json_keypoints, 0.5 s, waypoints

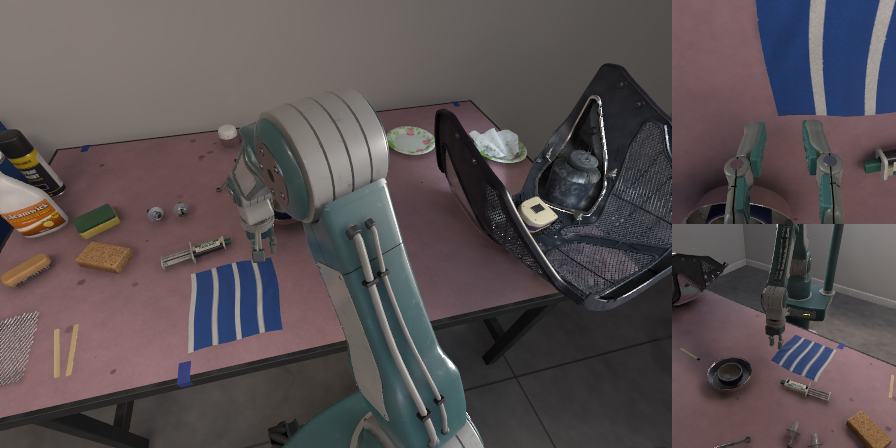R 499 71 867, 0 1 -100, 22 98 1, 25. Camera 13 121 1480, 60 -29 -75, -43 -90 0
{"arm": {"points": [498.6, 69.8, 987.4, 494.1, 49.2, 867.2, 503.9, 93.1, 867.7]}}

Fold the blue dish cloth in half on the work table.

{"arm": {"points": [511.8, 66.7, 931.6, 507.6, 44.6, 811.6, 517.3, 88.5, 811.6]}}
